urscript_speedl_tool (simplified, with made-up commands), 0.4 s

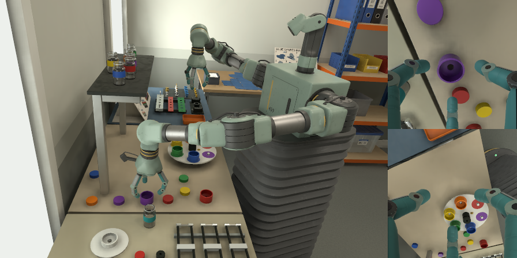R 38 432 1373, 0 100 0, 68 0 -73, 73, tips 0 -44 146, 39 22 146, -38 22 146. L -117 659 830, -5 100 7, -34 -8 94, 74, tips 0 45 147, 39 -22 147, -39 -23 147. Base. Camera 1539, 3 44 90, 100 -7 0

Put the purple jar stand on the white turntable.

right: speedl(in_tool([0.000, 0.000, 0.000, 0.00, 0.00, 0.00]), a=5)
right: rq_move(124)
right: set_thumb([0.000, 0.000, 0.000])
right: set_index([0.000, 0.000, 0.000])
right: set_middle([0.000, 0.000, 0.000])
left: speedl(in_tool([0.001, -0.003, 0.043, 0.00, 0.00, 0.00]), a=5)
left: rq_move(140)
left: set_thumb([0.000, -0.013, 0.000])
left: set_index([-0.011, 0.005, 0.000])
left: set_middle([0.011, 0.008, 0.000])
set_base([0.000, 0.000, 0.000])
